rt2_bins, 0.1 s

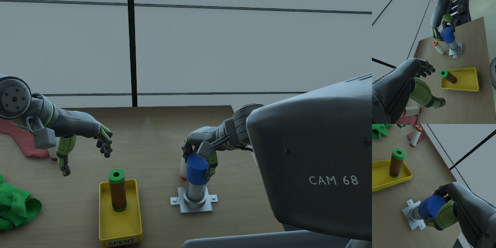R 431 42 140, 0 0 -100, 85 53 0, 53, tips 17 15 124, 21 82 125, 4 83 124, -13 75 121, -28 78 109. L 402 294 206, 1 0 -100, -57 82 0, 74, tips 15 -2 125, 21 -91 125, 4 -91 125, -12 -91 121, -28 -93 108. Base. Camera -54 178 671, 77 -15 -63, -13 -99 8

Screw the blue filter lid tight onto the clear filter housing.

0 129 128 128 128 128 87 154 128 128 128 128 128 128 128 128 128 128 128 128 128 128 128 128 128 128 128 128 128 58 128 128 128 128 128 128 128 128 128 128 128 128 128 128 128 128 128 128
